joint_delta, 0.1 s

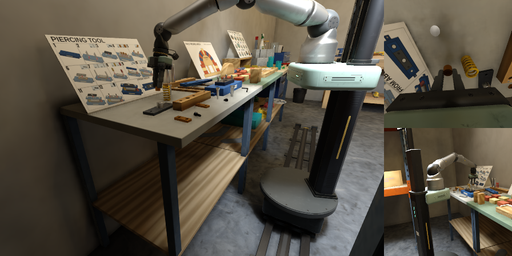R joints -23 69 -24 50 40 58 114, 749 220 883, 12 23 -97, -89 46 0, 21. Torso joints 564. Base. Camera 429 1035 1020, 18 -91 -38, -98 -19 -3

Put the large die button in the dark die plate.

R489408500626495479460494
